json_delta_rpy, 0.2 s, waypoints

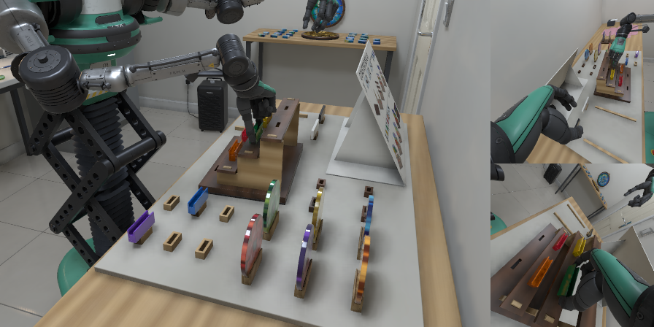R 550 -36 143, 20 5 -98, -23 97 0, 44, tips 15 7 124, 15 86 125, 6 45 63, -10 42 56, -22 42 51. L 501 429 315, -22 -31 -92, -82 57 0, 40, tips 15 -19 125, 23 -74 125, 6 -74 125, -10 -40 66, -22 -39 59. Base. Camera 929 -804 501, -42 78 -46, 88 47 1

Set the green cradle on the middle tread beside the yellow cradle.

{"right": {"position": {"x": -0.3, "y": -0.2, "z": -4.7}, "grip": 0.30, "thumb": {"thumb_x": 1.0, "thumb_y": 21.8, "thumb_z": -2.0}, "index": {"index_x": 1.4, "index_y": -21.6, "index_z": -1.8}, "middle": {"middle_x": 0.0, "middle_y": 0.0, "middle_z": -0.1}, "ring": {"ring_x": -0.5, "ring_y": -0.5, "ring_z": 0.6}, "little": {"little_x": 0.4, "little_y": 0.0, "little_z": -0.1}}, "left": {"position": {"x": 0.0, "y": -0.1, "z": 0.0}, "thumb": {"thumb_x": -0.1, "thumb_y": 0.3, "thumb_z": 0.0}, "ring": {"ring_x": 0.0, "ring_y": -0.1, "ring_z": -0.4}, "little": {"little_x": 0.2, "little_y": 0.0, "little_z": 0.0}}}
